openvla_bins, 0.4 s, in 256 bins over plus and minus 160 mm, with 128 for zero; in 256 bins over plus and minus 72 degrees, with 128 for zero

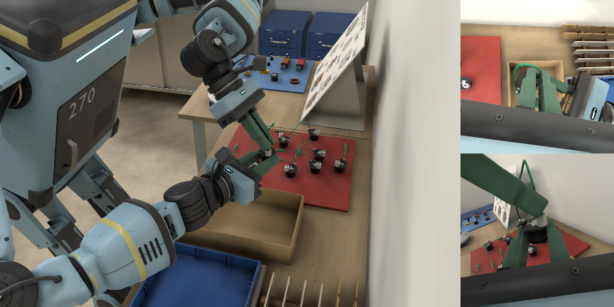R 75 7 809, 73 -41 55, 68 42 -60, 25. L 71 -23 777, 58 80 14, -52 50 -69, 6. Base. Camera 667, -4 -80 -60

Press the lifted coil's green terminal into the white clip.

128 128 128 128 128 128 0 128 116 119 128 128 128 1 128 128 128
